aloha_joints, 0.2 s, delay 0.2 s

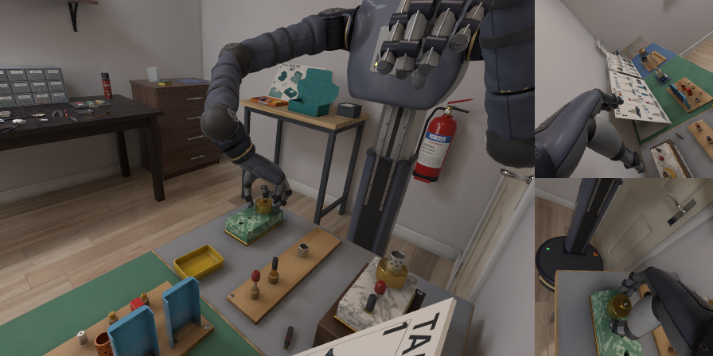R joints 70 27 -93 69 115 -79 -105, 491 -107 59, 0 1 -100, -77 64 1, 47, tips 15 15 124, 24 78 125, 6 78 125, -10 40 66, -21 39 60. L joints 58 13 -19 105 17 -111 24, 610 165 387, 17 0 -99, -99 0 -17, 96, tips 15 12 123, 21 -106 124, 4 -106 125, -13 -107 122, -28 -104 102. Torso joints 803. Camera 940 249 404, -71 -56 -44, -64 76 7
[1.011, 0.225, -0.340, 1.841, 0.290, -1.938, 0.410, 1.00, 0.015, 0.012, 0.123, 0.021, -0.106, 0.124, 0.004, -0.106, 0.125, -0.013, -0.107, 0.122, -0.028, -0.104, 0.102, 1.222, 0.470, -1.615, 1.201, 2.009, -1.385, -1.839, 0.49, 0.015, 0.015, 0.124, 0.024, 0.078, 0.125, 0.006, 0.078, 0.125, -0.010, 0.040, 0.066, -0.021, 0.039, 0.060, 0.803]

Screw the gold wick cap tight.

[1.014, 0.224, -0.340, 1.840, 0.290, -1.941, 0.411, 1.00, 0.015, 0.012, 0.123, 0.021, -0.106, 0.124, 0.004, -0.106, 0.125, -0.013, -0.107, 0.122, -0.028, -0.104, 0.102, 1.308, 0.229, -1.775, 1.029, 1.877, -1.725, -2.490, 0.49, 0.015, 0.015, 0.124, 0.024, 0.078, 0.125, 0.006, 0.078, 0.125, -0.010, 0.040, 0.066, -0.021, 0.039, 0.060, 0.802]
